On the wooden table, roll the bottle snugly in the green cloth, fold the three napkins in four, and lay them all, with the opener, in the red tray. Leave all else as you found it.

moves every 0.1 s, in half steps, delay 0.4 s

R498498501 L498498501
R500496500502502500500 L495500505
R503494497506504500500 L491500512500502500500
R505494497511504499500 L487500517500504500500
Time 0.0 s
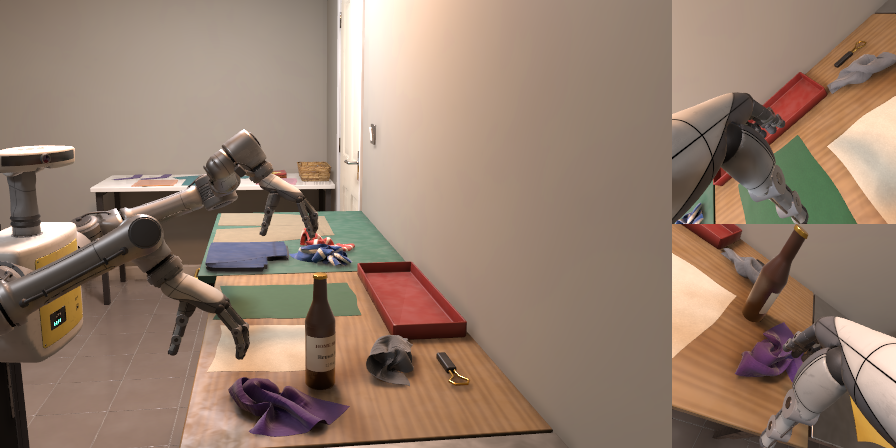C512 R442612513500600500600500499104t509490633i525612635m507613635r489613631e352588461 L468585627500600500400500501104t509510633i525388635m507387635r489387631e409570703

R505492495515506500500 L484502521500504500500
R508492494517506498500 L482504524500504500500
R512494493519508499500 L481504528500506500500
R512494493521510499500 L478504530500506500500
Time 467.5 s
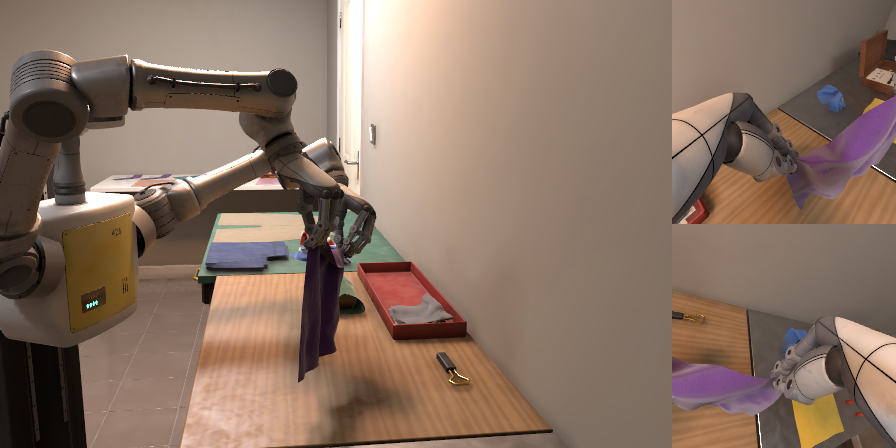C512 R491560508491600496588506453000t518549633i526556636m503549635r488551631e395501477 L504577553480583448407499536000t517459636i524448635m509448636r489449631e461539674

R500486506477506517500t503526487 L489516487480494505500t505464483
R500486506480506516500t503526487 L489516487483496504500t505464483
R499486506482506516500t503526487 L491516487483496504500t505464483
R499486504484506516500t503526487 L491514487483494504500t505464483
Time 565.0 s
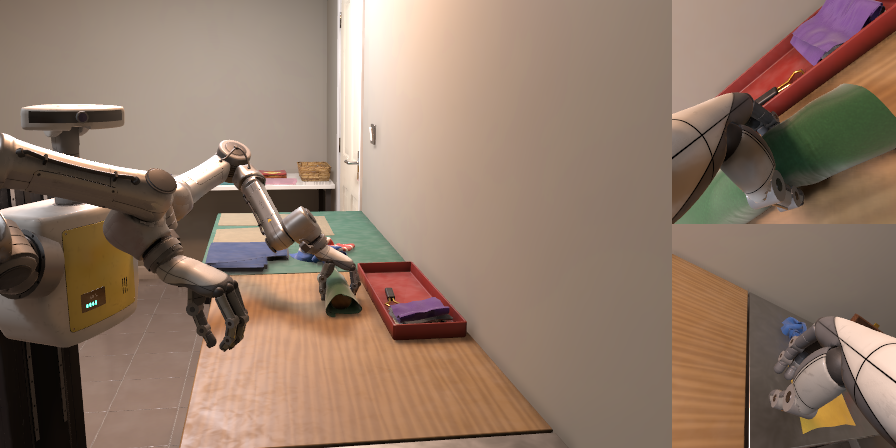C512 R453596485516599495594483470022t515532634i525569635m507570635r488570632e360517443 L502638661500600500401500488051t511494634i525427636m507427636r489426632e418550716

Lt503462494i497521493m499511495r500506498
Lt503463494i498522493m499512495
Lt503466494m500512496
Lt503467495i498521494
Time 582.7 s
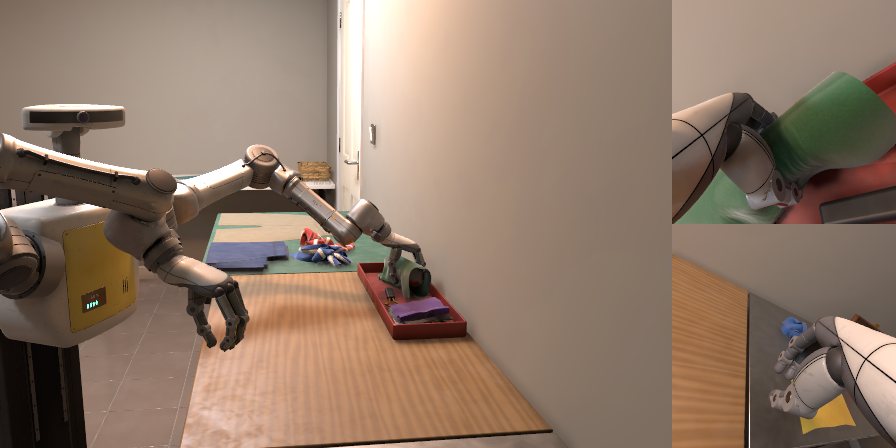C512 R453596485516599495594483470022t515532634i525569635m507570635r488570632e359517443 L552631683513599503404513477042t512488633i525430636m507430636r488426632e441553703

L490500498t503465494
L493502496t503465494
L493502496t503465494
L492500498t503465494
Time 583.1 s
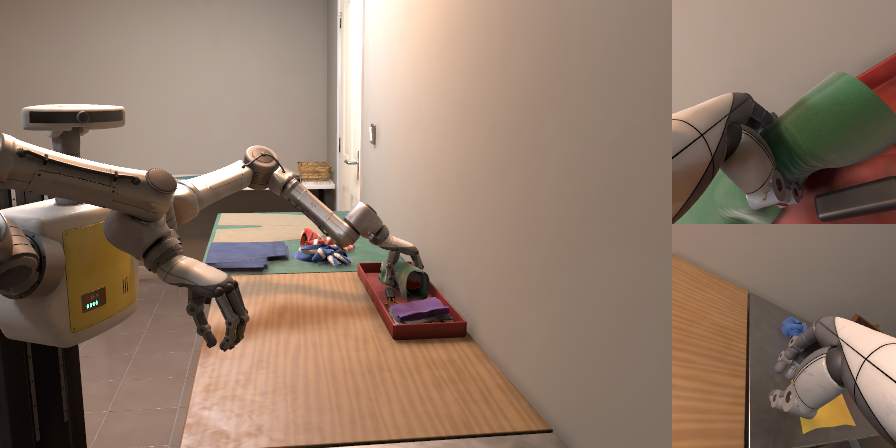C512 R453596485516599495594483470022t515532634i525569635m507570635r488570632e359517443 L550633683513599503404514477042t512488633i525430636m507430636r488426632e440553704

L492498498t503465494
L494498499t503465494
Lt503465494
Lt503465494
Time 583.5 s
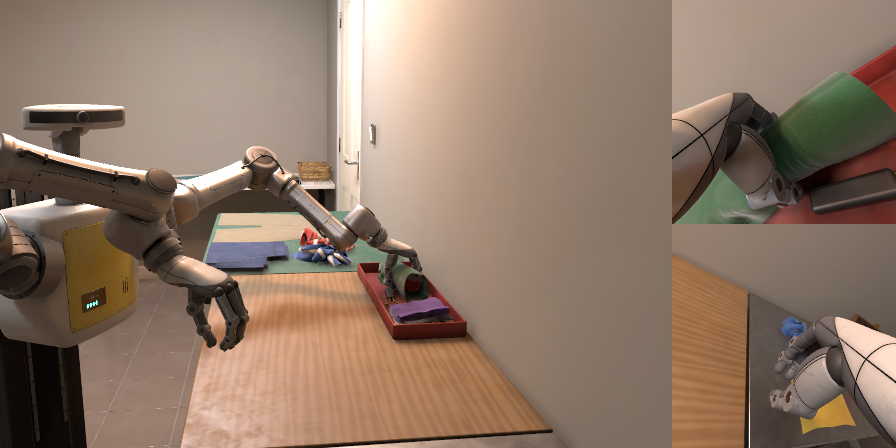C512 R453596485516599495594483470022t515532634i525569635m507570635r488570632e359517443 L549635683513599503404514477042t512488633i525430636m507430636r488426632e440554704

Lt503465494
Lt503465494
L498494500t503465494
Lt503466494
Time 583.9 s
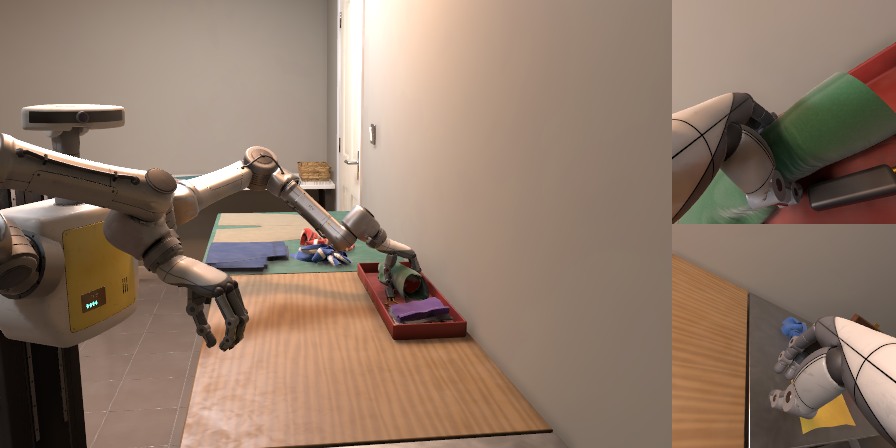C512 R453596485516599495594483470022t515532634i525569635m507570635r488570632e359517443 L549635683513599503404513477042t512488633i525430636m507430636r488426632e440554704

Lt503465494
Lt503465494
Lt503465494
Lt503465494
Lt503465494
Lt503465494
L496496499500500500500t503467495i498519494m499512496r500505498
L496498499t502473497i498512497m500504498r500500499
L496498499501502502500t501488500i499495500m500490499r500491500
L496498501501502504500t500499501i500485500m500483499r500485500
L496498501499500504500t500502501i500483499m500482499r500487500
L496498501499500504500i500486499m499487500r500490499
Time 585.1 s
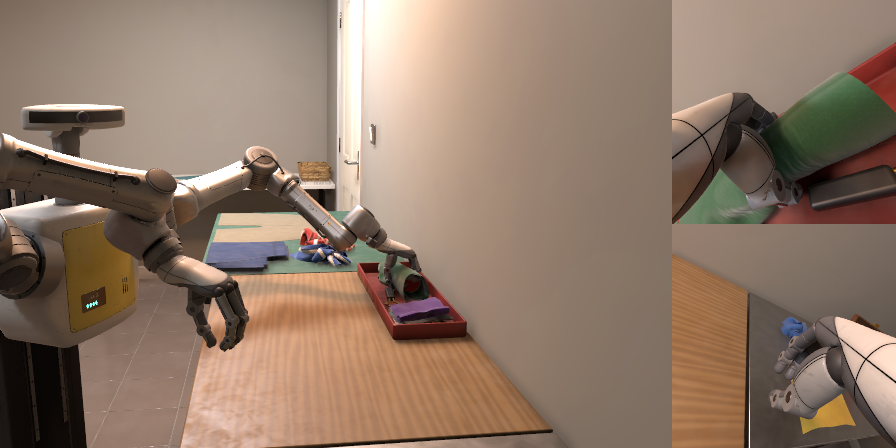C512 R453596485516599495594483470022t515532634i525569635m507570635r488570632e360517443 L549635683513599502404513477042t512488633i526429636m507430636r488426632e440554704

L494500500499502506500i500493499m500495500r500497500
L492500498500500506500t500502500i500499500m499500500
L492498498501500504500t500502500i500502500m500502500
L492498500499500504500
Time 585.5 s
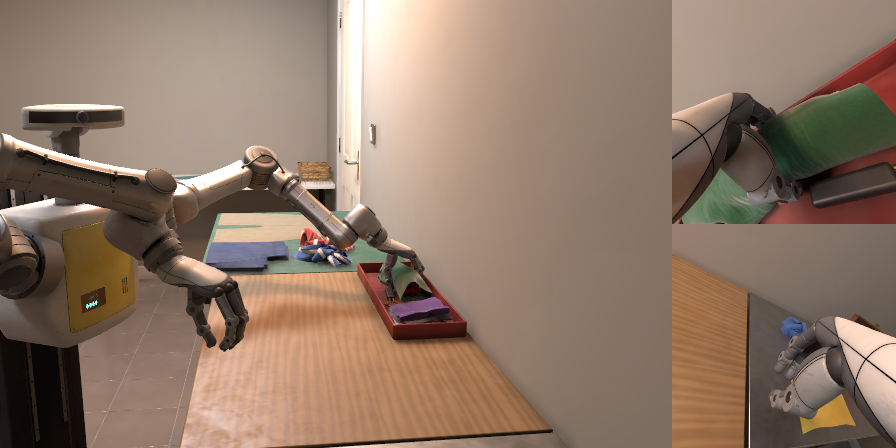C512 R453596485516599495594483470022t515532634i525569635m507570635r488570632e360517443 L548636683510599502403510478059t512487634i525412635m507411635r488410632e440554704

L492498500499500506500r500502499
L492498500499500506500
L492496498499500506500t500499500
L492496498r501501500
